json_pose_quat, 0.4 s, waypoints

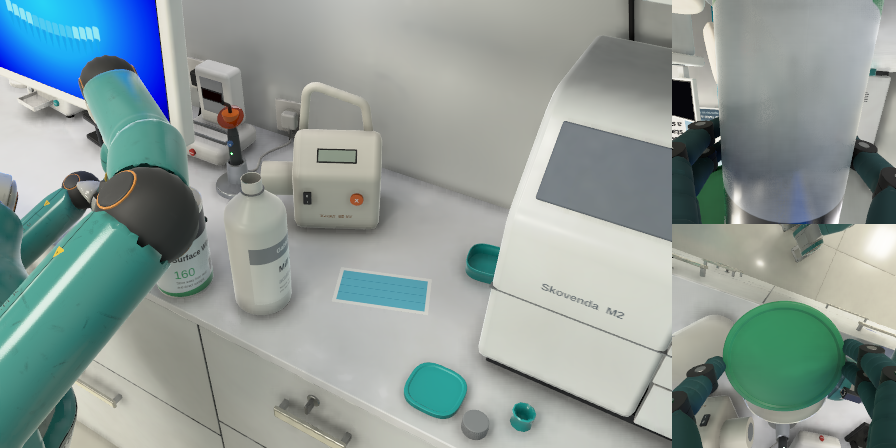R 279 250 205, 2 10 -99, -92 39 2, 107, tips 0 -63 146, 12 61 147, -12 62 147. L 304 313 102, 70 -72 -5, 72 70 -1, 98, tips 0 60 146, 12 -54 147, -12 -55 147. Camera 381 -546 801, 18 75 -63, 97 -24 0
{"right": {"position": [0.279, 0.250, 0.205], "rotation": [0.038, -0.553, 0.831, 0.035], "gripper": 0.107, "thumb": [0.000, -0.063, 0.146], "index": [0.012, 0.061, 0.147], "middle": [-0.012, 0.062, 0.147]}, "left": {"position": [0.304, 0.313, 0.102], "rotation": [0.635, 0.280, 0.667, -0.271], "gripper": 0.098, "thumb": [0.000, 0.060, 0.146], "index": [0.012, -0.054, 0.147], "middle": [-0.012, -0.055, 0.147]}}

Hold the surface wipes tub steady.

{"right": {"position": [0.301, 0.299, 0.203], "rotation": [0.041, -0.553, 0.831, 0.032], "gripper": 0.093, "thumb": [0.000, -0.025, 0.145], "index": [0.012, 0.034, 0.149], "middle": [-0.012, 0.033, 0.148]}, "left": {"position": [0.303, 0.313, 0.100], "rotation": [0.634, 0.281, 0.668, -0.271], "gripper": 0.082, "thumb": [0.000, 0.023, 0.143], "index": [0.012, -0.027, 0.146], "middle": [-0.012, -0.027, 0.146]}}
